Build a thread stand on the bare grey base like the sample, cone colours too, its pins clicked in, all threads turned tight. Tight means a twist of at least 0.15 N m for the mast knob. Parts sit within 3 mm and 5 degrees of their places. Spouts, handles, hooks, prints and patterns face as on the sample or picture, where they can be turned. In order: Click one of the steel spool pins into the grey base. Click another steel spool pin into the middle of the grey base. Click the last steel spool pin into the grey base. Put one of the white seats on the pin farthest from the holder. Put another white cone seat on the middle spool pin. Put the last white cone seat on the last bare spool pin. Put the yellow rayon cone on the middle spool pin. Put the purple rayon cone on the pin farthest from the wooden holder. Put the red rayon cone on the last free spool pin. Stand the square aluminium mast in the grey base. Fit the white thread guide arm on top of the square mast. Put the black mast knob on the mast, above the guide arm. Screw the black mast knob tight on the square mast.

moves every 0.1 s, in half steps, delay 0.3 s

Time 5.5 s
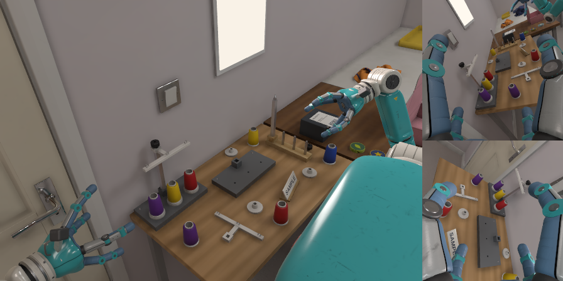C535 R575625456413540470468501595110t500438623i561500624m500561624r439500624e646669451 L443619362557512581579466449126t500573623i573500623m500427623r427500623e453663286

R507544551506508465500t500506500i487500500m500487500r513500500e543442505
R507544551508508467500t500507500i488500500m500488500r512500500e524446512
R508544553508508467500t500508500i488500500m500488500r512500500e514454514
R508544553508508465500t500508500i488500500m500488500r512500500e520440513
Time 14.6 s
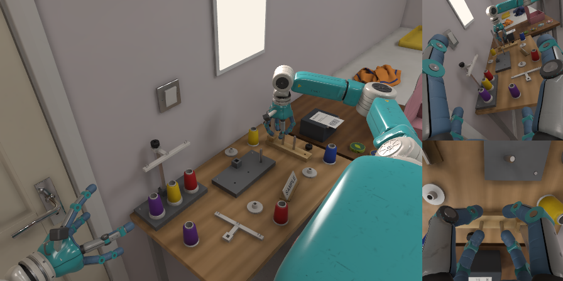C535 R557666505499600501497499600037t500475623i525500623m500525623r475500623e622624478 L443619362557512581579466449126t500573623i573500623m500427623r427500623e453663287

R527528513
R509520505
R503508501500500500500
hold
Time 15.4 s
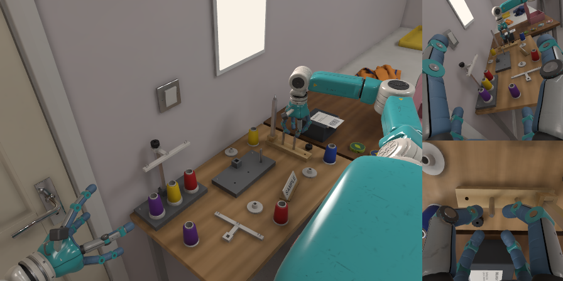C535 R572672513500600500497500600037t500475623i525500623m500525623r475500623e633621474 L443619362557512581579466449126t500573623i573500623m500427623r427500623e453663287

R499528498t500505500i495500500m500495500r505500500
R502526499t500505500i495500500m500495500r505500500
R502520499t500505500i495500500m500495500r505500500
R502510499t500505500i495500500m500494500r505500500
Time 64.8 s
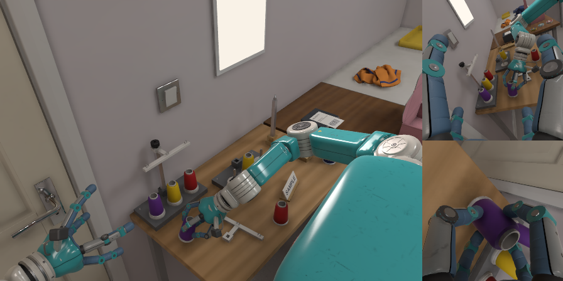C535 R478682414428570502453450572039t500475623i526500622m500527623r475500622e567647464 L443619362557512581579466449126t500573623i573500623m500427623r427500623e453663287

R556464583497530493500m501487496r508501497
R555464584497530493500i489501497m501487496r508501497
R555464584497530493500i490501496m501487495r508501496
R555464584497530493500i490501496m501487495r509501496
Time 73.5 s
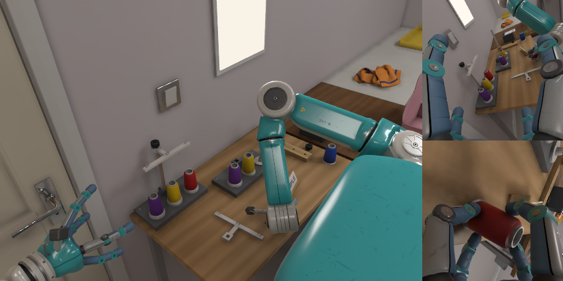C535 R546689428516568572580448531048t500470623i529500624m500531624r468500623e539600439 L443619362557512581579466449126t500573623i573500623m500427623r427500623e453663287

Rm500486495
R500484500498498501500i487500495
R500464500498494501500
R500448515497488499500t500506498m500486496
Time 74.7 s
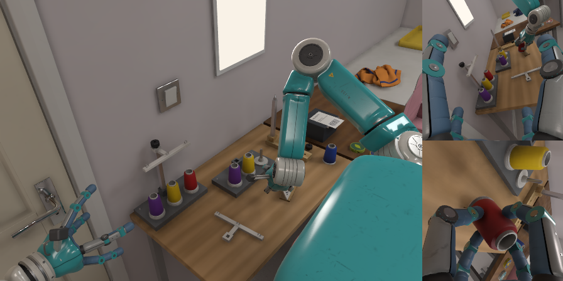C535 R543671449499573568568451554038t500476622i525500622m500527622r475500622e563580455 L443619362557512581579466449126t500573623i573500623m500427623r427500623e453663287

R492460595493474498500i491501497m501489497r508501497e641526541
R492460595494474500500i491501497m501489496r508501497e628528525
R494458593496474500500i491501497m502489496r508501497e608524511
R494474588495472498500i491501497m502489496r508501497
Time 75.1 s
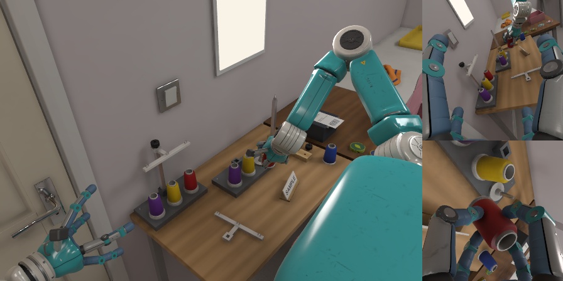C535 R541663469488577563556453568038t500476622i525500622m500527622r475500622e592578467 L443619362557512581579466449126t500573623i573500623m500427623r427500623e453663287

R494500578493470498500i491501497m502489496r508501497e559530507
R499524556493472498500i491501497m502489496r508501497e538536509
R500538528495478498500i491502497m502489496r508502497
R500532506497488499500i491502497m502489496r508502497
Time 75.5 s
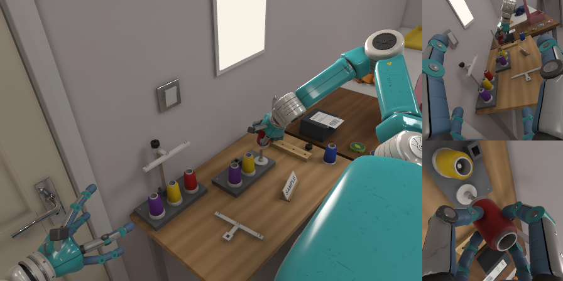C535 R539657489476580555541457580038t500476622i525500622m500527622r475500622e615583470 L443619362557512581579466449126t500573623i573500623m500427623r427500623e453663287

Ri491502497m502489496r508502497
R501500497500498500500i491502497m502489496r508502497
Ri491502497m502489496r508502497
R502498499i491502497m502489496r508502497
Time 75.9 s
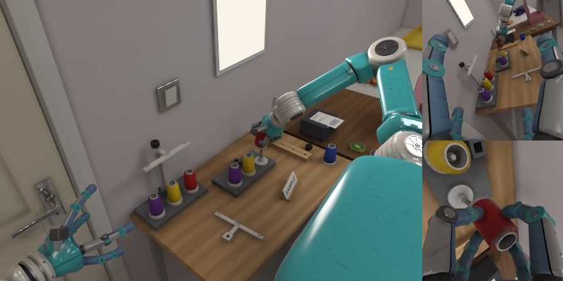C535 R539664494470582549530460586038t500476622i525500622m500527622r475500622e620589472 L443619362557512581579466449126t500573623i573500623m500427623r427500623e453663287

R502498499496500495500i491502497m502489496r508502497
R499498498489502489500i491502497m503489496r508502497
R496500495486500486500i491502497m503488496r508502497
R496506495487500488500i491502497m503488496r508502497
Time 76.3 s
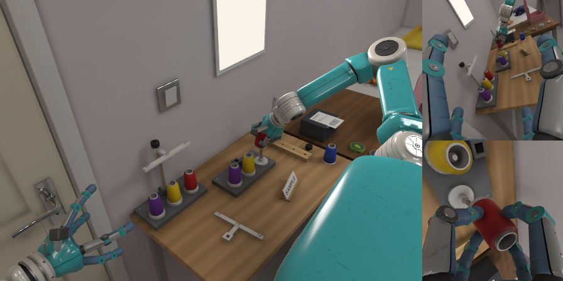C535 R539665494470582548529460587038t500476622i525500622m500527622r475500622e620589472 L443619362557512581579466449126t500573623i573500623m500427623r427500623e453663287

R499516498493500492500i491502497m503488496r508502497
R502528499i490502497m503488496r507502497
R502534499499500498500i490502497m503488496r507502497
R502536499i490502497m503488496r507502497
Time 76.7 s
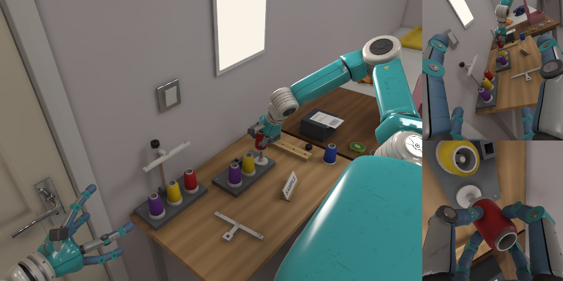C535 R538666494478589540526466590038t500476622i525500622m500527622r475500622e616588472 L443619362557512581579466449126t500573623i573500623m500427623r427500623e453663287

R501538497i490502497m503488496r507502497
R501536497i490502497m503488496r507502497
R502528499i490502497m503488497r507502498
R502520499i490502497m503488496r507502498
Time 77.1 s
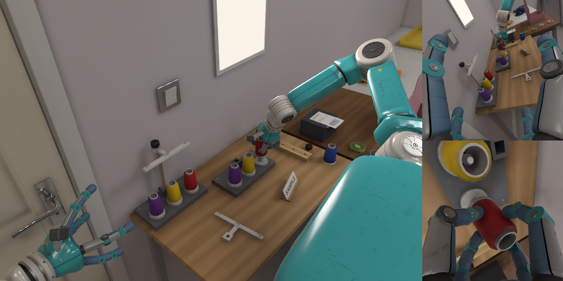C535 R538674494479589540525466591038t500476622i525500622m500527622r475500622e613590473 L443619362557512581579466449126t500573623i573500623m500427623r427500623e453663287

R502512499i490502497m503488496r507502498
R502506499i490502497m503488496r507502498e494498500
R502502499i490502497m503488496r507502498
Ri490502496m503489496r507502498
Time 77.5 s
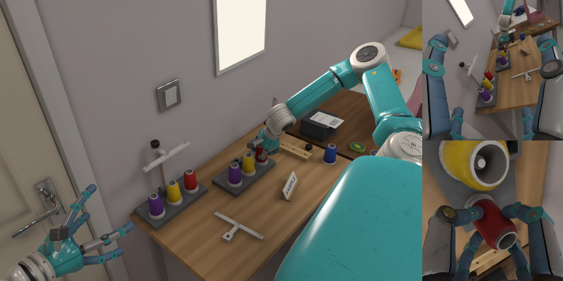C535 R538681494479589540526466590038t500476622i525500623m500527622r474500622e610593475 L443619362557512581579466449126t500573623i573500623m500427623r427500623e453663287

Ri490502496m504489496r507502498
Ri490502496m504488496r507502498
Ri490503497m504488496r507503498
Rt500503499i495501498m502494498r503501499
R502498499t500499500i499500500m500499500r501500500
Rt500498500i501500500m500501500r498500500
Rt500497500i503500500m500503500r497500500
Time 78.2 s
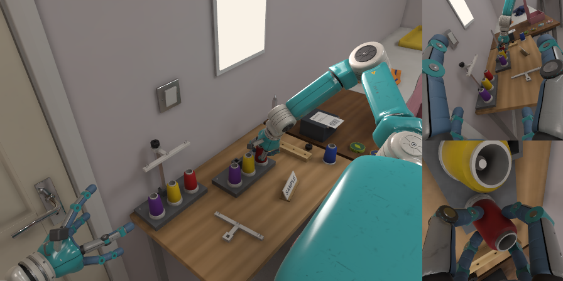C535 R538681494479589540526466590039t500475622i525500623m500528622r474500622e610593475 L443619362557512581579466449126t500573623i573500623m500427623r427500623e453663287

R503496497t500496500i504500500m500504500r496500500
R503492497t500491500i510500500m500508500r492500500
R505476491t500488501i512500501m500510501r489500501
R510458481
R514438475498502501500m500505500
R515420473496506500500i503500500r497500500
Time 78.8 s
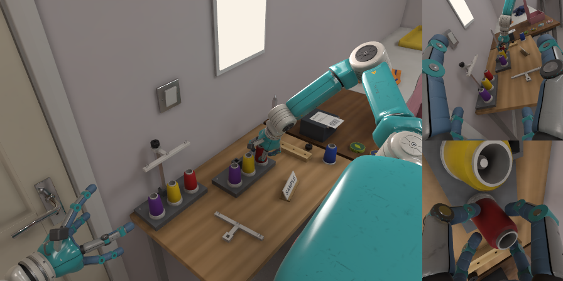C535 R538680493479589540526466590051t500469622i531500623m500533623r469500622e610592474 L443619362557512581579466449126t500573623i573500623m500427623r427500623e453663287

R516410485490512497500t500499500r498500500
R516406507483520496500t500499500
R517414538479526495500e516478487
R520428567479526495500
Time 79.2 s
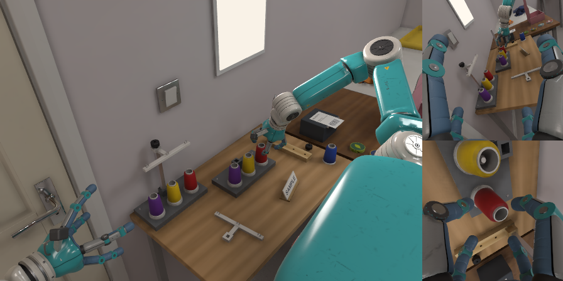C535 R541666488480590538528468590065t500461623i539500624m500540623r461500623e617588472 L443619362557512581579466449126t500573623i573500623m500427623r427500623e453663287

R523440586479524495500
R525446591481524495500
R525446591481524495500
R525444591481524495500
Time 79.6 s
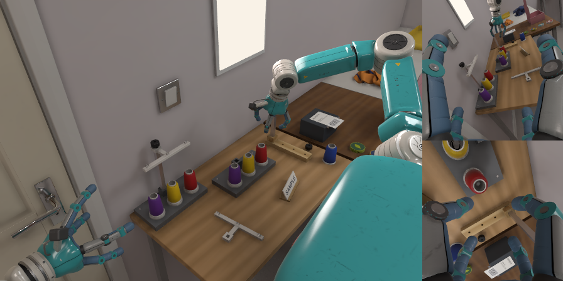C535 R545649498489596527543481588066t500460623i540500623m500540623r460500623e621584469 L443619362557512581579466449126t500573623i573500623m500427623r427500623e453663287

R524448587483524494500
R521454580483524496500
R518466568485522495500
R513494544488518496500
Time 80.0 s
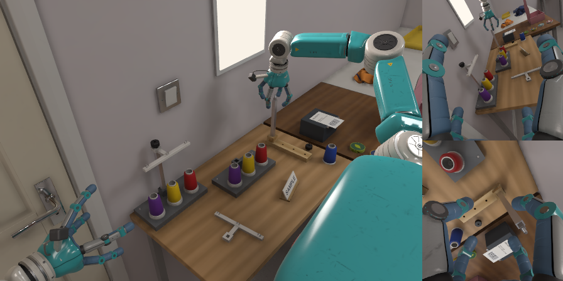C535 R551638517496599512557492582066t500460623i540500623m500540623r460500623e615584471 L443619362557512581579466449126t500573623i573500623m500427623r427500623e453663287

R509516522490514497500
R506514509
hold
R502496499
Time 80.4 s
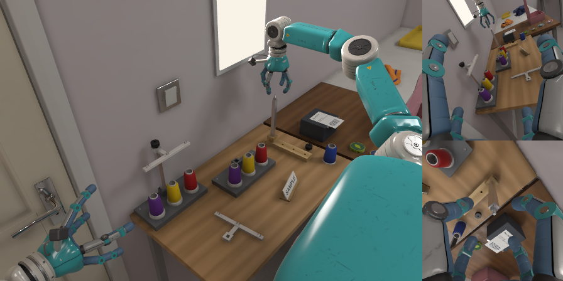C535 R554635529500600501568500573066t500460623i540500623m500540623r460500623e601587473 L443619362557512581579466449126t500573623i573500623m500427623r427500623e453663286

hold
hold
R502498499t500501500i499500500m500499500r501500500
R501504497t500505500i495500500m500495500r505500500
R501510497
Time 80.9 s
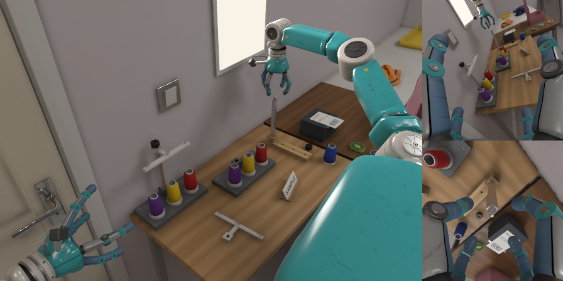C535 R554637530500600500570500572066t500460623i540500623m500540623r460500623e599589473 L443619362557512581579466449126t500573623i573500623m500427623r427500623e453663287

R502514499t500505500i494500500m500495500r505500500
R499514498t500505500i494500500m500495500r505500500
R499516498t500505500i494500500m500495500r505500500e500502500
R501516497t500505500i494500500m500495500r505500500e502500499
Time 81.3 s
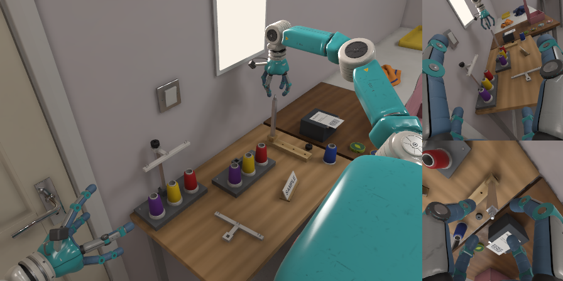C535 R554638529500600500570500572059t500464623i536500624m500536623r464500623e599589473 L443619362557512581579466449126t500573623i573500623m500427623r427500623e453663287

R501516497t500505500i494500500m500495500r505500500
R502516499t500505500i494500500m500495500r505500500
R502520499t500505500i494500500m500495500r505500500
R502520499t500505500i494500500m500495500r505500500
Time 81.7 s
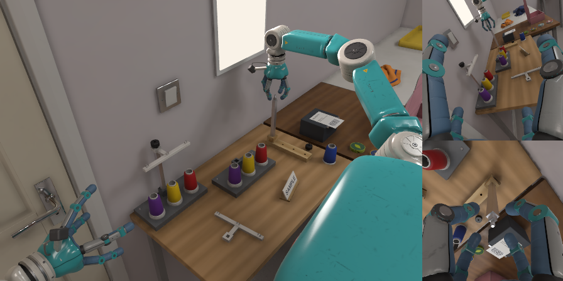C535 R553642529500600500570500572048t500470623i530500624m500531623r469500623e600590473 L443619362557512581579466449126t500573623i573500623m500427623r427500623e453663287

R502518499t500505500i494500500m500495500r505500500
R500516500t500505500i494500500m500495500r505500500
R499516498t500505500i494500499m500495500r505500500
R501514497t500505500i494500499m500495500r505500500
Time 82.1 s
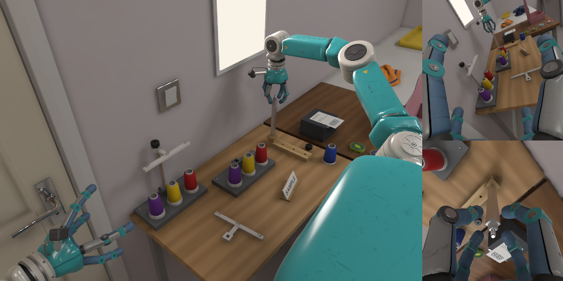C535 R554647529500600500570500572036t500476623i523500624m500526623r475500623e601591474 L443619362557512581579466449126t500573623i573500623m500427623r427500623e453663287

R502510499t500505500i494500500m500495500r505500500
R502508499t500505500i495500500m500495500r505500500
Rt500505500i495500500m500495500r505500500
Rt500505500i494500500m500495500r505500500
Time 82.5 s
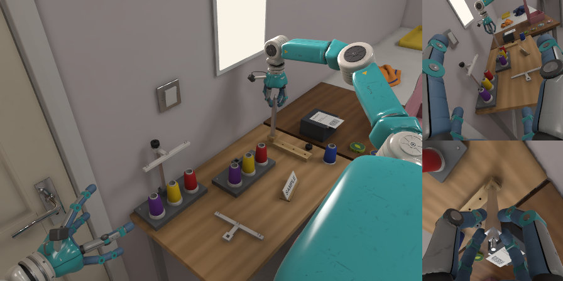C535 R553651529500600500570500572025t500482623i517500623m500520623r480500623e601592475 L443619362557512581579466449126t500573623i573500623m500427623r427500623e453663287

Rt500505500i495500500m500495500r505500500
Rt500505500i495500500m500495500r505500500
Rt500502500i499500500m500495500r501500500
R502498499t500507496i489500494m500490495r511500494
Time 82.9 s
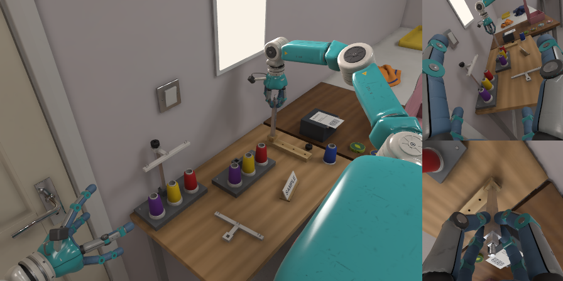C535 R553652529500600500570500572014t500488623i511500624m500515623r485500623e601593475 L443619362557512581579466449126t500573623i573500623m500427623r427500623e453663287

Rt500519486i471500478m500473480r528500480
R502496499t500529475i460500460m500462463r540500463
R501478497t500530473i459500456m500460459r541500459
R501458497i460500457m500461460
R501448497t500529475r540500460
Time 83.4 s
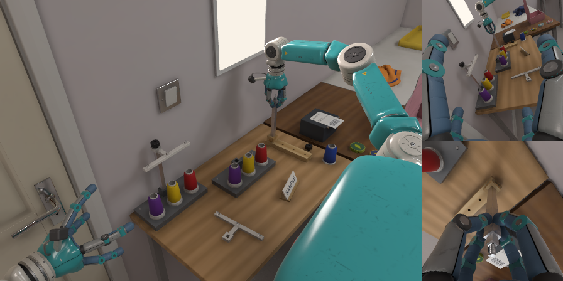C535 R553652529500600500570500572009t500490623i509500623m500512623r487500623e601593475 L443619362557512581579466449126t500573623i573500623m500427623r427500623e453663287

R498444494
R481446479
R460452460
R442470441e486472486
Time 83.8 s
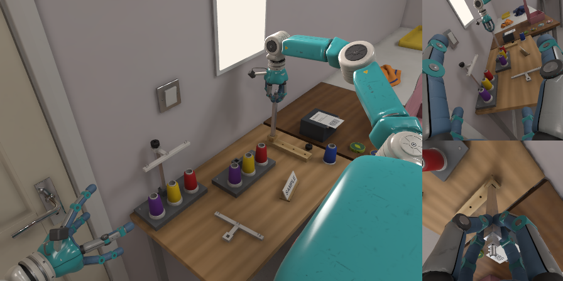C535 R554646529500600500570500572007t500491622i508500623m500512622r488500622e601591474 L443619362557512581579466449126t500573623i573500623m500427623r427500623e453663287

R432488430
R427496423
R425498424
R425498424
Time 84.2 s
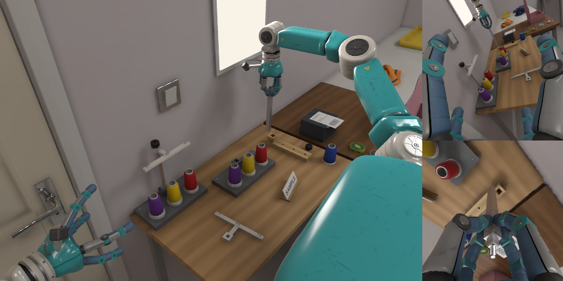C535 R546637522500600500569500572007t500491622i508500623m500512622r488500622e598586472 L443619362557512581579466449126t500573623i573500623m500427623r427500623e453663287

R425498424
R428500425501500502500e457486483
R434506429e457488483
R455518451e468500491
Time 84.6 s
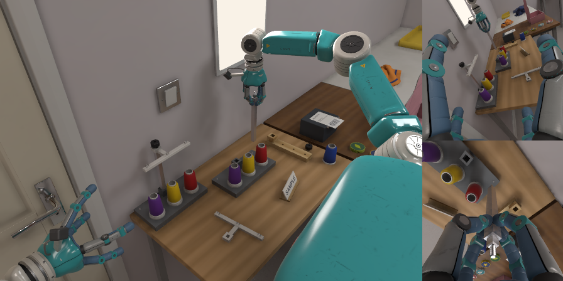C535 R530637506501600500570499572007t500491622i508500623m500512622r488500622e592583470 L443619362557512581579466449126t500573623i573500623m500427623r427500623e453663287

R480530476e485508500
R495522493
hold
R501496497
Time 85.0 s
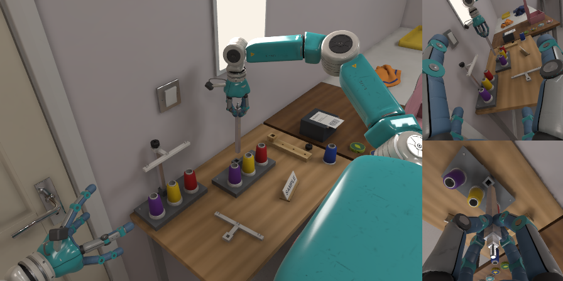C535 R516639492500600501570499572007t500491622i508500623m500512622r488500622e583581467 L443619362557512581579466449126t500573623i573500623m500427623r427500623e453663287

hold
R502498499
R501502497
R502508493
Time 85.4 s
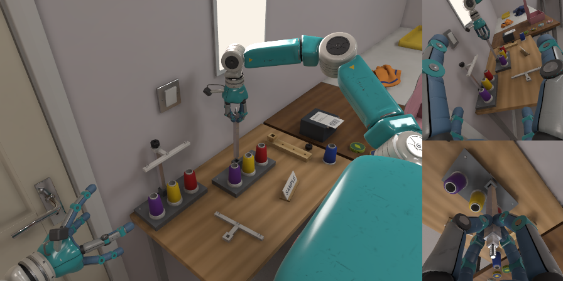C535 R515642491500600500570500572007t500491622i508500623m500512622r488500622e583582467 L443619362557512581579466449126t500573623i573500623m500427623r427500623e453663287

R502506495502500499500
hold
hold
hold
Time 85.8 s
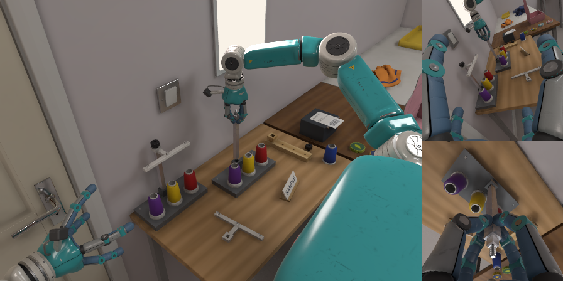C535 R515644490500600500570500572007t500491622i508500623m500512622r488500622e583582467 L443619362557512581579466449126t500573623i573500623m500427623r427500623e453663287

R500500500
R500506500
R501510497
R501512497
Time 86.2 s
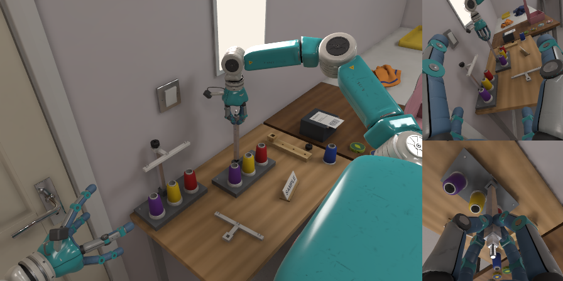C535 R515644490501600501570499572007t500491622i508500623m500512622r488500622e583582467 L443619362557512581579466449126t500573623i573500623m500427623r427500623e453663287

R502514499
R502518499499500498500
R502526499
R502530499
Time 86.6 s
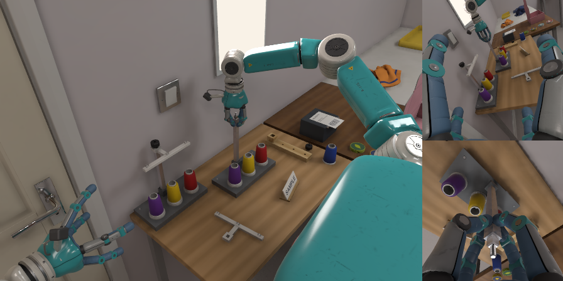C535 R514647490500600501570499572007t500491622i508500623m500512622r488500622e583583467 L443619362557512581579466449126t500573623i573500623m500427623r427500623e453663287

R504534499
R504532500
R504528500
R504524500
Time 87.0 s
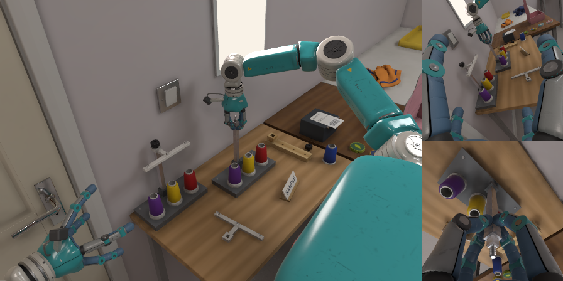C535 R514650490501600501570499572007t500491622i508500623m500512622r488500622e582585468 L443619362557512581579466449126t500573623i573500623m500427623r427500623e453663287

R503522501
R503512501
R504502500
R504500500
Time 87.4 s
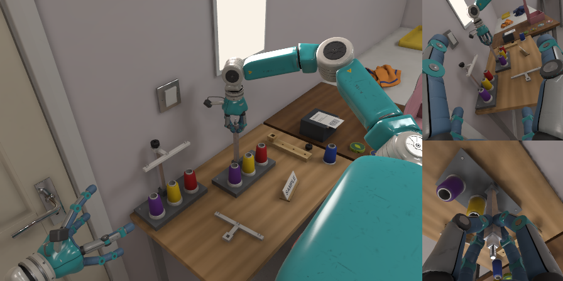C535 R514652490500600501570499572007t500491622i508500622m500512622r488500622e582586468 L443619361557512581579467449126t500573623i573500623m500427623r427500623e453663287

hold
hold
R502500499t500516489i475500482m500476484r525500484
R502498499t500499500i499500500m500499500r501500500
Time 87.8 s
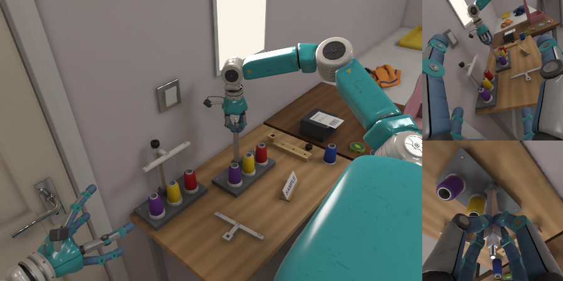C535 R514652490501600501570499572007t500491622i508500622m500511622r488500622e582586468 L443619362557512581579466449126t500573623i573500623m500427623r427500623e453663287

Rt500499500i501500500m500501500r499500500
R502498499t500498500i502500500m500502500r498500500
R502494499t500497499i503500499m500503499r497500499
R502486499t500492500i510500500m500508500r493500500
R501462497t500482500i520500499m500517500r483500500
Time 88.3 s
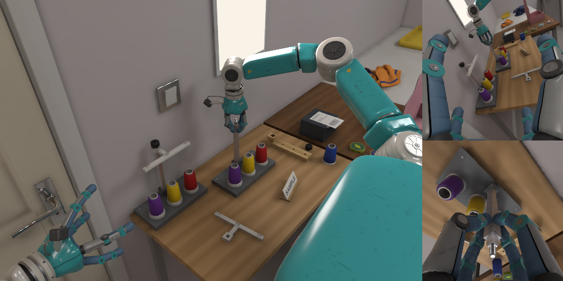C535 R514652490501600501570499572011t500489623i510500623m500514623r486500623e582586468 L443619362557512581579466449126t500573623i573500623m500427623r427500623e453663287

R501438497t500481501i521500500m500518501r482500501
R501416497500496500500r487500500e500470485
R500414494500490500500m500507500e499468481
R499458466500480500500
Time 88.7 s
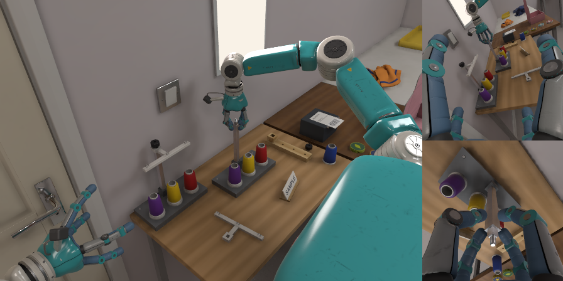C535 R514647490501600501570499572032t500477623i522500623m500523623r477500623e582585468 L443619362557512581579466449126t500573623i573500623m500427623r427500623e453663287

R498512436498472501500t500499500i501500500r499500500
R498546419498468501500
R500560412500470500500
R498566408500470500500
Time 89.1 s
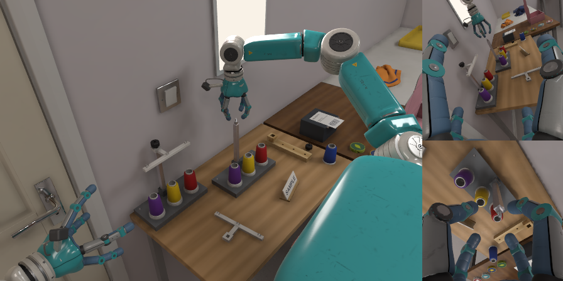C535 R514636485501600501561499579052t500467623i533500623m500533623r467500623e583579465 L443619362557512581579466449126t500573623i573500623m500427623r427500623e453663287

R498568408498470501500e487506499
R499568410498470501500
R499566410498470501500
R497564411498470501500
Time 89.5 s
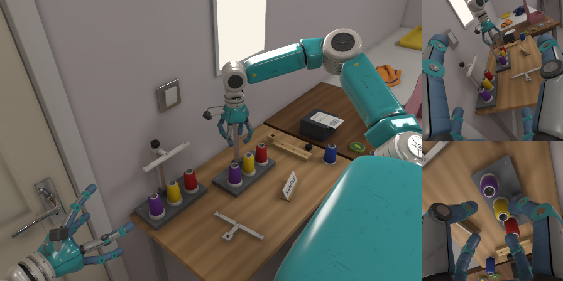C535 R513649467501600501542499591053t500467623i534500623m500533623r467500623e584579466 L443619362557512581579466449126t500573623i573500623m500427623r427500623e453663287

R497566411500470500500
R499566410500470500500
R499566410498470501500e445518481
R498566413498470501500
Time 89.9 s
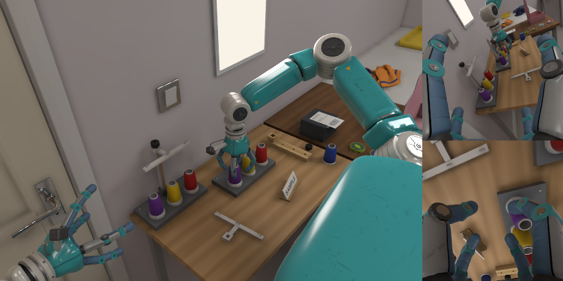C535 R513664448500600500521500598053t500467623i534500623m500533623r467500623e578582465 L443619362557512581579466449126t500573623i573500623m500427623r427500623e453663287

R499568421500470500500
R500562446500476500500
R501550474498482501500
R501528491
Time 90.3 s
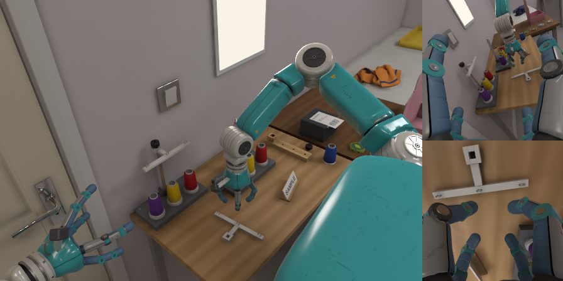C535 R512679429500600500498500600053t500467623i534500623m500533623r467500623e566586461 L443619362557512581579466449126t500573623i573500623m500427623r427500623e453663287

hold
R502496499501500502500
hold
hold
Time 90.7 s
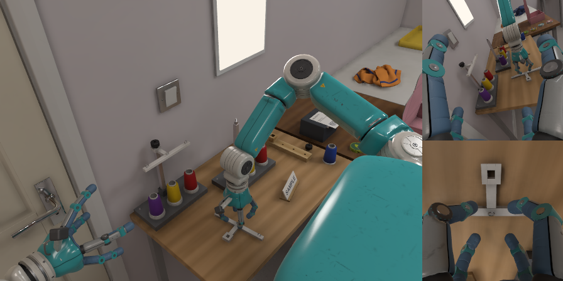C535 R512688423500600499487501599053t500467623i534500623m500533623r467500623e559592459 L443619362557512581579466449126t500573623i573500623m500427623r427500623e453663287

R499508498t500504500i497500500m500496500r504500500
R499518496t500505500i496500500r505500500
R501524497i496500500m500495500
R502524499502500499500t500505500i496500500m500495500r505500500
